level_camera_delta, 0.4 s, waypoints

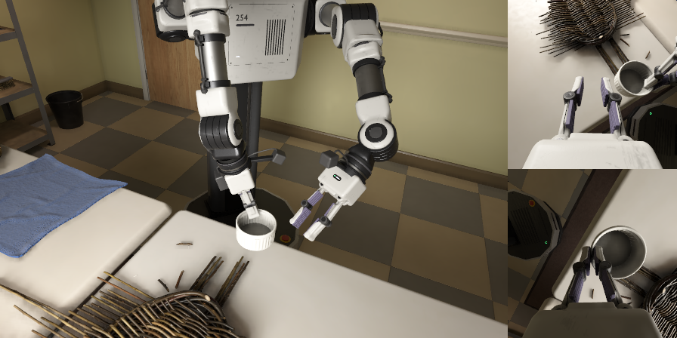R 20 530 622, 31 95 6, 18 1 -98, 6. L 121 475 515, -62 67 -41, -55 0 83, 30. Camera 628, 3 56 83, 100 -4 0

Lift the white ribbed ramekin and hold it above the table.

R549481461500482499494 L500500500
